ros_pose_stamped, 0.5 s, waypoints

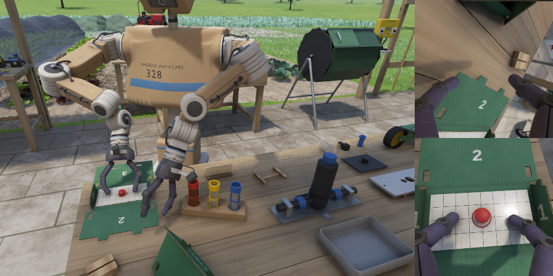R 450 -74 18, 55 18 -81, 32 -95 0, 70, tips 0 -44 145, 0 43 145. L 568 92 64, 55 -22 -81, 74 -31 59, 70, tips 0 43 145, 0 -43 145. Base. Camera 1040 313 553, -87 -15 -46, -17 99 1
right_pose: {position: {x: 0.4496, y: -0.0737, z: 0.0184}, orientation: {x: -0.940, y: -0.154, z: -0.302, w: 0.049}}
right_gripper: {position: 0.0698}
right_thumb: {thumb_x: 0.0000, thumb_y: -0.0436, thumb_z: 0.1449}
right_index: {index_x: 0.0000, index_y: 0.0428, index_z: 0.1449}
left_pose: {position: {x: 0.5678, y: 0.0924, z: 0.0638}, orientation: {x: 0.791, y: 0.526, z: 0.174, w: 0.258}}
left_gripper: {position: 0.0700}
left_thumb: {thumb_x: 0.0000, thumb_y: 0.0434, thumb_z: 0.1449}
left_index: {index_x: 0.0000, index_y: -0.0432, index_z: 0.1451}
base: {forward: 0.0000, left: 0.0000, turn_left: 0.000}

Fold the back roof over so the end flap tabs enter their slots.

right_pose: {position: {x: 0.4485, y: -0.0744, z: 0.0113}, orientation: {x: -0.941, y: -0.154, z: -0.296, w: 0.048}}
right_gripper: {position: 0.0700}
right_thumb: {thumb_x: 0.0000, thumb_y: -0.0441, thumb_z: 0.1446}
right_index: {index_x: 0.0000, index_y: 0.0430, index_z: 0.1465}
left_pose: {position: {x: 0.5695, y: 0.0902, z: 0.0507}, orientation: {x: 0.792, y: 0.527, z: 0.172, w: 0.256}}
left_gripper: {position: 0.0699}
left_thumb: {thumb_x: 0.0000, thumb_y: 0.0435, thumb_z: 0.1448}
left_index: {index_x: 0.0000, index_y: -0.0430, index_z: 0.1451}
base: {forward: 0.0000, left: -0.0001, turn_left: 0.000}
